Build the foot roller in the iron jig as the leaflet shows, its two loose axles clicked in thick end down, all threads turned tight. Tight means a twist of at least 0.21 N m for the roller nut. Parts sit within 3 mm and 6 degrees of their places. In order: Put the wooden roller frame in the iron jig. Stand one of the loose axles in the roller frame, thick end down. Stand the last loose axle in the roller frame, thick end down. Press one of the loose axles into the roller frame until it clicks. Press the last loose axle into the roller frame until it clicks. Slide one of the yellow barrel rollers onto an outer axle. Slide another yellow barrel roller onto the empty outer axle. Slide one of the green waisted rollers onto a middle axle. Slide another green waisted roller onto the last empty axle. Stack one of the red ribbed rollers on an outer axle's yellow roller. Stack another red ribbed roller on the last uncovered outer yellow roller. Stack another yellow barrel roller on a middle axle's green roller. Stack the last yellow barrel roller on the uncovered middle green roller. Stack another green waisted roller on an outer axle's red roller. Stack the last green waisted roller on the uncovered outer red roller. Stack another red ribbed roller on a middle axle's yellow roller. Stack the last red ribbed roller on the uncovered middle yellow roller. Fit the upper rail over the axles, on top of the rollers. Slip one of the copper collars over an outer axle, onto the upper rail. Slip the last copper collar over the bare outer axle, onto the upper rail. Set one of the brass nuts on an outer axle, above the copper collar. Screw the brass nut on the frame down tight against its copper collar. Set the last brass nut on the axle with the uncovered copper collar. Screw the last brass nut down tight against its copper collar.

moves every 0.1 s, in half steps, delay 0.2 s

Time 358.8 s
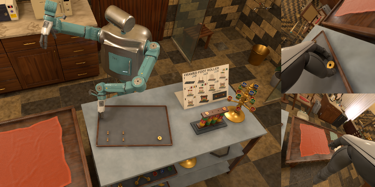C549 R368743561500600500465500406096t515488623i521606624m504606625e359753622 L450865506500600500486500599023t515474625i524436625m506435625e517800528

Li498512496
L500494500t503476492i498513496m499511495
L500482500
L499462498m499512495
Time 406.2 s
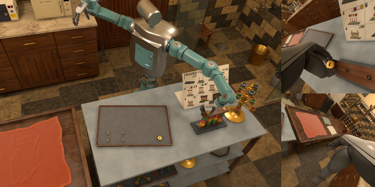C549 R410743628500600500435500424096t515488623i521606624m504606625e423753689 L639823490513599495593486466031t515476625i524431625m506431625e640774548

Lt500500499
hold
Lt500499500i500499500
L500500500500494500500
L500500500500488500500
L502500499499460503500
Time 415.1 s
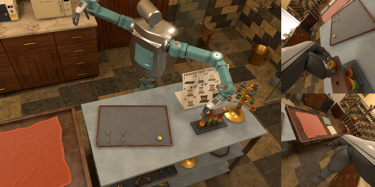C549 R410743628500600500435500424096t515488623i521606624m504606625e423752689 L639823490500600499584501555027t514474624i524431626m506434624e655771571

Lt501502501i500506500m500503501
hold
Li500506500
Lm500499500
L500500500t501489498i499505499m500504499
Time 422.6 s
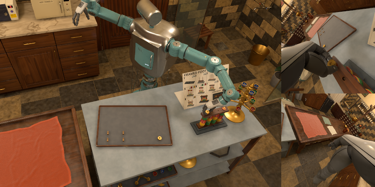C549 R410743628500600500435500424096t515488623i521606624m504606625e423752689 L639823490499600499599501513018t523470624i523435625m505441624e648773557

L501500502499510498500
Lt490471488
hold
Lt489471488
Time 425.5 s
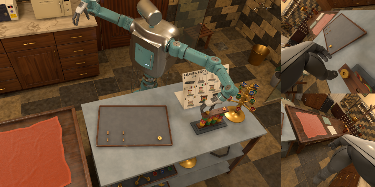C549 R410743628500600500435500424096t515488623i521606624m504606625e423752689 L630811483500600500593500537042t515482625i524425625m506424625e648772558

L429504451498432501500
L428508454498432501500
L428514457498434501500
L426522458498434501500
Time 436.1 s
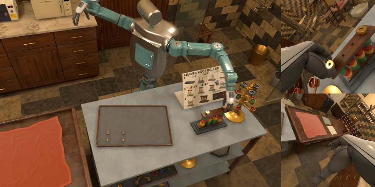C549 R410743628500600500435500424096t515488623i521606624m504606625e423752689 L673822502500600503471497596030t516476624i523431625m506431625e661768596

L503500498509394511500
L504498499505386511500
L503500501503382508500
L501500502499382503500
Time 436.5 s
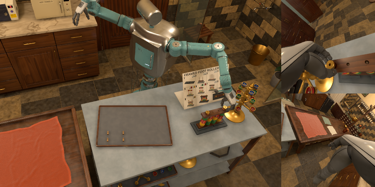C549 R410743628500600500435500424096t515488623i521606624m504606625e423752689 L673822502489599506413487548030t516476624i523431625m506431625e659763585

L499500503500382500500e476518425
L498500504500382500500
L497502502501384502500
L497502502501394502500
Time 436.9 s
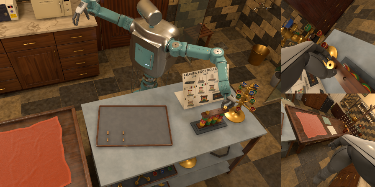C549 R410743628500600500435500424096t515488623i521606624m504606625e423752689 L673822502488599493412486455030t516476624i523431625m506431625e654766569

L497502502500436500500
hold
L500498500500498500500
hold
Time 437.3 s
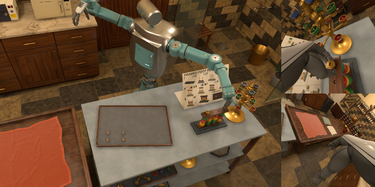C549 R410743628500600500435500424096t515488623i521606624m504606625e423752689 L673822502491599488436485424030t516476624i523431625m506431625e649769560

hold
L503502501t500497500i500503500m500503500
Lt500495500i500504500m500505500
L503500501500502500500i500504500
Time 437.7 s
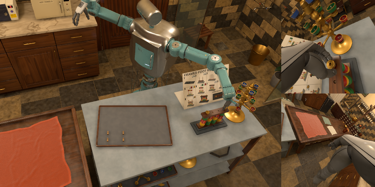C549 R410743628500600500435500424096t515488623i521606624m504606625e423752689 L673822502491599489436485425029t516476624i523432625m506432625e649769560

L502500499500504500500t499499500i500504500m500505500
L502500499500508500500t500501500i500505500m500499500
L500500500500518500500t500496499i500501499m500501499
L502500499499554498500t501491498i500501499m500502499
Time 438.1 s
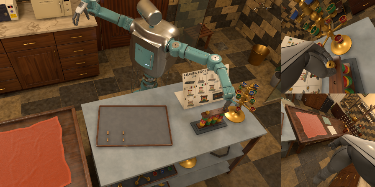C549 R410743628500600500435500424096t515488623i521606624m504606625e423752689 L674822502491599489434486427024t515474625i524436626m506435626e649769560

L501500497499588498500t501489498i500502499m500505499
L502500499500604500500t500492498m500504499e531482568
L502500499500608500500t499492498
L501500497500610500500t499491498i499503499m500504498
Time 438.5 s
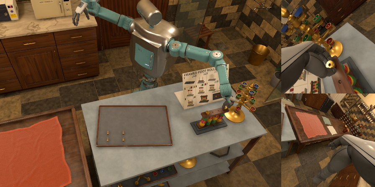C549 R410743628500600500435500424096t515488623i521606624m504606625e423752689 L673822502486599497403486482022t517472624i524436625m506435625e654765570

L501500497500610500500t499490497i499504499m500505498
L501500497500608500500
L502500499500608500500e514512553
L502500499500606500500
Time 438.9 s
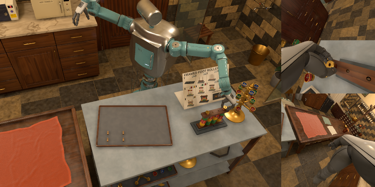C549 R410743628500600500435500424096t515488623i521606624m504606625e423752689 L673822502488599507414486550021t517472624i524436625m506435625e658763584

L502500499498604501500
L500500500498604501500e506542513
L500500500500604500500
L501500497500606500500t497491498
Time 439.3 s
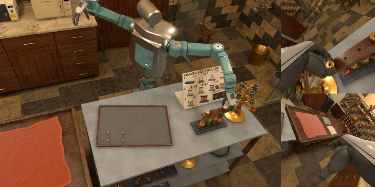C549 R410743628500600500435500424096t515488623i521606624m504606625e423752689 L673823502498599513483487598021t517472624i524436625m506435625e660769590

L499500498500608500500
L500500500500610500500
L500500500500608500500
L498502501500602500500
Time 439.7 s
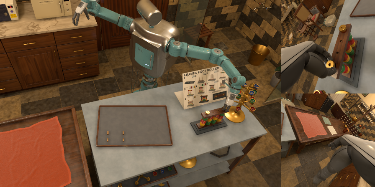C549 R410743628500600500435500424096t515488623i521606624m504606625e423752689 L673823502508599511550486586021t517472624i524436625m506435625e659776581

L499502503502596499500
L499500503502576499500
L498500501501540502500
hold
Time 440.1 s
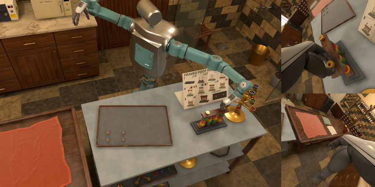C549 R410743628500600500435500424096t515488623i521606624m504606625e423752689 L673823502514599503592486536021t516472624i524436625m506435625e650775562

hold
L500500500502500499500t498494499i500502500m500504499
hold
hold
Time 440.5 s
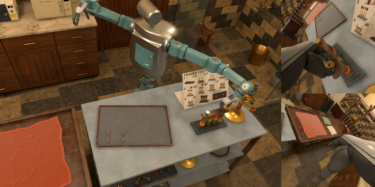C549 R410743628500600500435500424096t515488623i521606624m504606625e423752689 L673823502513599503594487531022t515472624i524436625m506435625e649774559

Lt499497499i500501499m500502499
L499502498500498500500t500499500i500500499m500501500
L499502498500492500500t500501500i500499500m500499500
L502500499500480500500t500501500i500498500m500498500
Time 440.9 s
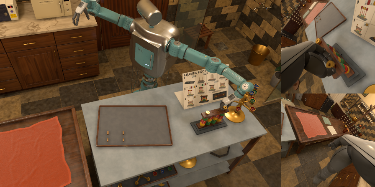C549 R410743628500600500435500424096t515488623i521606624m504606625e423752689 L673823502513599504594486531023t515473624i524436625m506435625e649774559

L503500498500446500500t500502500i500497501m500497500
L503500498500414500500m500497500
L503500501498396501500i499498500
L502500499498390501500
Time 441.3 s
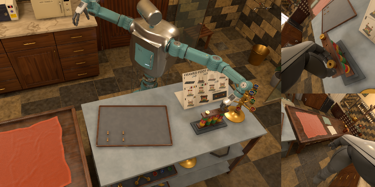C549 R410743628500600500435500424096t515488623i521606624m504606625e423752689 L674823501512599509576485563028t515475625i524432626m506432625e655776571

L502500499498390501500
L502500499498392501500i500499500e511474560
L501498502497396502500
L503498501497398502500
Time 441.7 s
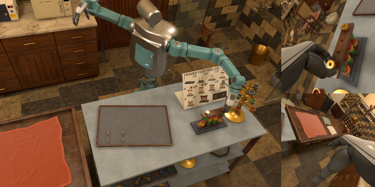C549 R410743628500600500435500424096t515488623i521606624m504606625e423752689 L674823502502599514507486599029t515475625i523431625m506431626e660772588

L503500501499396503500
L501500502499394503500e493464483
L501500502498392501500
L501500502498390501500
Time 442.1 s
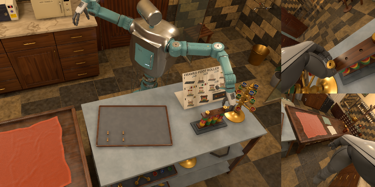C549 R410743628500600500435500424096t515488623i521606624m504606625e423752689 L674823502491599511437486577030t515475625i524431625m506431626e659763588

L501500502498390501500
L501500502500388500500e482510433
L501500502500388500500
L498500501500388500500
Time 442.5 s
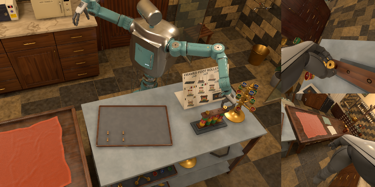C549 R410743628500600500435500424096t515488623i521606624m504606625e423752689 L674823502486599500401486507030t515476625i524431625m506431626e656762577

L497500502500388500500
L497502502501390502500
L497502502501414502500
L498502501500458500500
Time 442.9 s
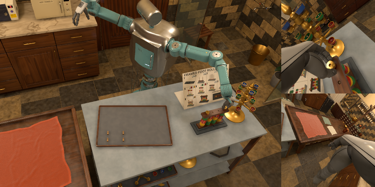C549 R410743628500600500435500424096t515488623i521606624m504606625e423752689 L674822502490599490428485432030t515476625i524431625m506431626e650767562

hold
hold
hold
Lt500494500i500505500m500505500
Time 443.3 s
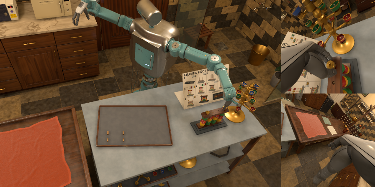C549 R410743628500600500435500424096t515488623i521606624m504606625e423752689 L673823502492599488442485420030t515476625i524431625m506431626e648768558

L500498500
L500498500500502500500t500494500i500505500m500506500
L500498500500504500500t500500499i500505500m500501500
L500498500500508500500t500495499i500502500m500502499
L500500500500518500500t500491497i499503499m500504498
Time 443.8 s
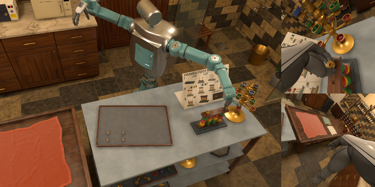C549 R410743628500600500435500424096t515488623i521606624m504606625e423752689 L673822502492599488441486421024t515473625i524435626m506435626e648768559

L502500499500554500500t501486496i499504498m500506497
L502500499500588500500t501487497m500505498e529478555
L502498499499604498500t500488497i500505498
L503498498500608500500
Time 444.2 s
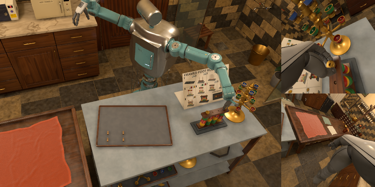C549 R410743628500600500435500424096t515488623i521606624m504606625e423752689 L673823502489599491421486440022t516472624i524435625m506435625e652765565

L502500499500608500500
L501500497500608500500e522490572
L501498497500610500500
L501500497498608501500
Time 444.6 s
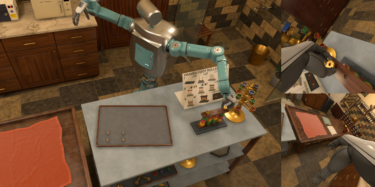C549 R410743628500600500435500424096t515488623i521606624m504606625e423752689 L673823502487599503404486525021t516472624i524435625m506435625e657761580

L501500497498606501500e513520549
L499498498500604500500
L499500498500602500500
L499500498500600500500
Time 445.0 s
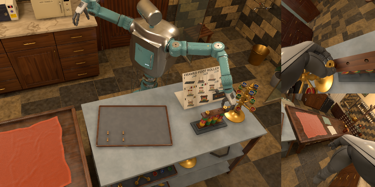C549 R410743628500600500435500424096t515488623i521606624m504606625e423752690 L673823502492599511442486580021t516472624i524435625m506435625e660764590

L499500498499600498500
L499500498499604498500
L497500499500606500500
L497500499500608500500
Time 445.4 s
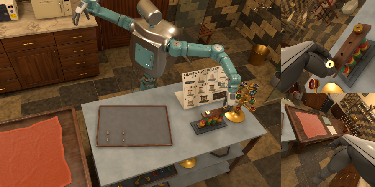C549 R410743628500600500435500424096t515488623i521606624m504606625e423752690 L673823502502599513511487598021t516472624i524435625m506435625e660772587

L498500501501608497500
L498500501501608497500
L497500502502584499500
L497500502502542499500
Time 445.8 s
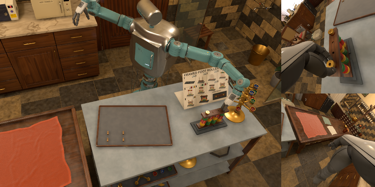C549 R410743628500600500435500424096t515488623i521606624m504606625e423752690 L673823502511599507578487561021t516471624i524435625m506435625e654775568

hold
hold
hold
Lt499495499i499503500m500503499
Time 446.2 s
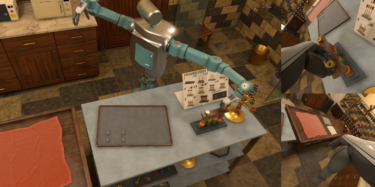C549 R410743628500600500435500424096t515488623i521606624m504606625e423752690 L673823502513599504592487537021t516471624i524435625m506435625e651774562

L499500498500496500500t500499500i500499500m500500501
L499500498500490500500t500501500m500499500
L500500500500480500500t500501500i500498500m500498500
L502500499500446500500t500501500i500497500m500497500
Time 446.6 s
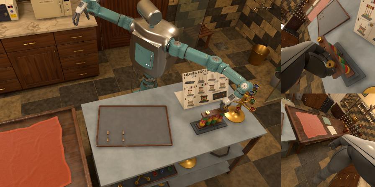C549 R410743628500600500435500424096t515488623i521606624m504606625e423752690 L673823502513599505591487539023t516473625i524435625m506435626e651774563

L503500498500410500500t500501500m500497500
L503500501500394500500i500499500
L503500501498390501500e526492586
L503500501498392501500t500501500m500499500
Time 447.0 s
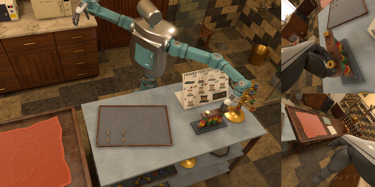C549 R410743628500600500435500424096t515488623i521606624m504606625e423752689 L673823501510599510563486576028t516475625i524432625m506432626e658775579

L503500501498394501500i500499500
L503500501499396503500
L502498499497398502500
L502498499498398501500e493462493
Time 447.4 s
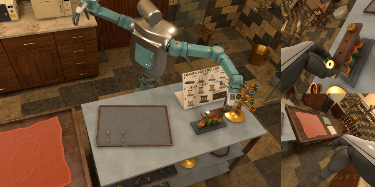C549 R410743628500600500435500424096t515488623i521606624m504606625e423752690 L673823502499599514490486599029t516475625i524432625m506431626e660767590

L501500502499396503500
L501500502498394501500t499500500
L501500502500392500500
L501500502498390501500
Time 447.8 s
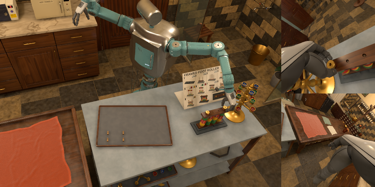C549 R410743628500600500435500424096t515488623i521606624m504606625e423752689 L673823502489599508419486557030t516476625i524431625m506431626e658760585

L501502502498388501500
L499502503500388500500
L499500503501390502500
L498500501501390502500
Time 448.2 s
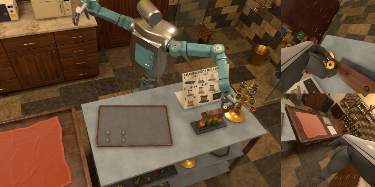C549 R410743628500600500435500424096t515488623i521606624m504606625e423752689 L674823502486599498401486490030t515476625i524431625m506431626e654761572

L497500502500392500500
L497502502500420500500
L498502501500462500500
hold
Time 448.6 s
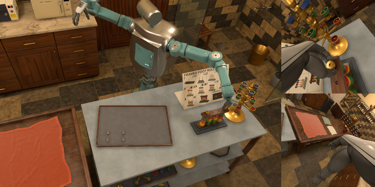C549 R410743628500600500435500424096t515488623i521606624m504606625e423752689 L673822502491599488438485423030t515476625i524431625m506431626e648767559

hold
Lt500498500m500501500
Lt500493500i500504501m500506500
L503498501500502500500
Lt500499500i500505500m500506500
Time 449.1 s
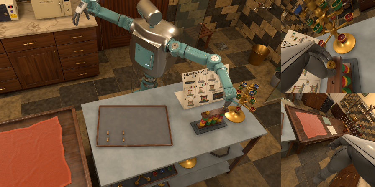C549 R410743628500600500435500424096t515488623i521606624m504606625e423752689 L673823502492599487445485418029t515475625i524431625m506431626e647767558

L501500502500504500500i499507499m500501499
L501500502500508500500i499507499
L500500500500518500500t501494499i499502500m500503499e508500512
L501500497500554500500t501489498i500502499m500505499
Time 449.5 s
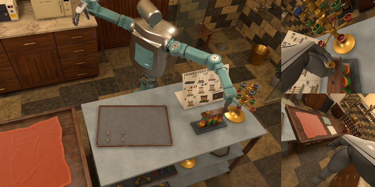C549 R410743628500600500435500424096t515488623i521606624m504606625e423752689 L674823502492599488443485419024t515475625i524436626m506435626e648767559

L501500497500588500500
L502500499499604498500t500489498i500504499
L502500499499608498500t499489497m500505498
L501500497500610500500t499488497i499505499e525482570
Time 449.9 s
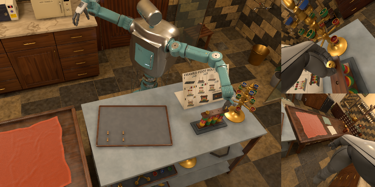C549 R410743628500600500435500424096t515488623i521606624m504606625e423752689 L674823502487599494408486462022t516473625i524436626m506436626e653762568

L501500497500608500500t499487497m500506498
L501500497500608500500i499506498
L501500497500608500500
L499500498500606500500t499487496
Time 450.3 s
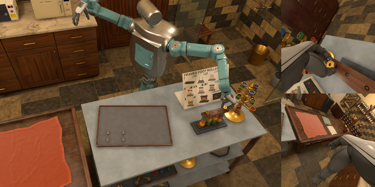C549 R410743628500600500435500424096t515488623i521606624m504606625e423752689 L673823502487599504406486531021t516472625i524436626m507436626e657759582

L499500498498604501500e513530537
L500500500498602501500
L500500500500600500500
L500500500500600500500
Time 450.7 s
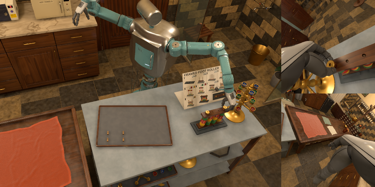C549 R410743628500600500435500424096t515488623i521606624m504606625e423752689 L673823502494599512455487588021t516472625i525436626m507436626e660764590

L500500500500602500500
L498500501501606497500t498488497m499507497
L498500501501608497500
L498500501502608499500
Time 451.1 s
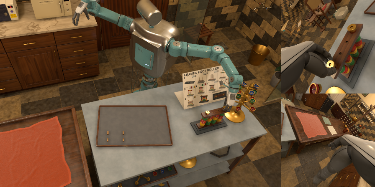C549 R410743628500600500435500424096t515488623i521606624m504606625e423752689 L673823502505599512536487592021t516472625i525436626m507436626e659773584

L501500502502606499500
L499500503502582499500
L499500503502542499500
hold
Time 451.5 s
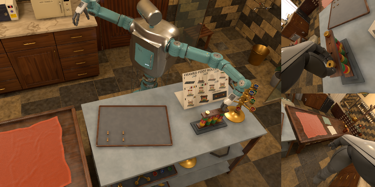C549 R410743628500600500435500424096t515488623i521606624m504606625e423752689 L673823502512599505588487546021t515472625i525436626m506436625e653774565

Lt498492498i499504499m500506498
Lt498491498i499505499
Lt499495499i499502499m500503499
Lt500499500i500501500m500501500
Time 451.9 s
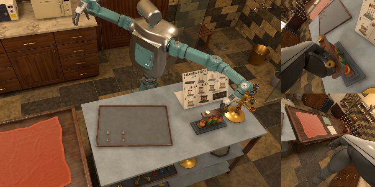C549 R410743628500600500435500424096t515488623i521606624m504606625e423752689 L673823502513599505590486541024t515473625i525435626m506434626e651774563

Lt500501500i500499500m500499500
Lt500502500i500499500m500499500
Lt500502500i500498500m500498500
Lt500503500i500497500m500497500
Lt500503500i500496500m500496500
hold
Lt500501500m500499500
Li499500500
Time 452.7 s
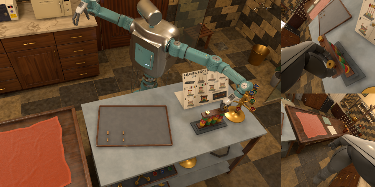C549 R410743628500600500435500424096t515488623i521606624m504606625e423752689 L673823502513599505590486541030t515476625i525431626m506431626e651774563

Lt500499500
L500500500500498500500
L500500500500494500500
L500500500500488500500
L500500500500464500500
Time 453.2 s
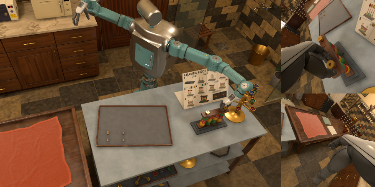C549 R410743628500600500435500424096t515488623i521606624m504606625e423752689 L673823502513599505590486542031t515476625i524430626m506430626e652774564

L502500499500426500500
L504500499499400503500
L503500501499392503500
L502500499498392501500
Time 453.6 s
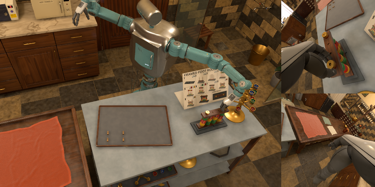C549 R410743628500600500435500424096t515488623i521606624m504606625e423752689 L673823502510599510568486572031t515476625i524430626m506430626e658774578

L502498499498396501500e510464554
L502498499498398501500
L502500499498400501500e497452514
L501500502498400501500
